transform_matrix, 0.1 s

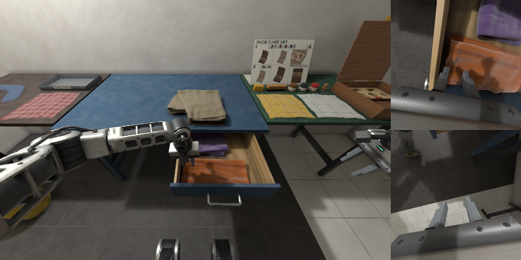R 338 -512 862, 9 0 -100, 100 0 9, 40. L 419 32 740, 0 -9 -100, 0 -100 9, 31. Base. Head 0 45. Camera 121 0 1245, 71 0 -71, 0 -100 0
right matrix: 0.003 0.996 0.086 0.338 1.000 -0.003 -0.002 -0.512 -0.002 0.086 -0.996 0.862; gripper: 0.040
left matrix: 1.000 -0.003 -0.002 0.419 -0.003 -0.996 -0.089 0.032 -0.002 0.089 -0.996 0.740; gripper: 0.031
base: 0.000 0.000 0.000
head: 0.000 0.787

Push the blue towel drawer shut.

left matrix: 1.000 -0.003 -0.003 0.419 -0.003 -0.996 -0.090 0.031 -0.003 0.090 -0.996 0.752
head: 0.000 0.786
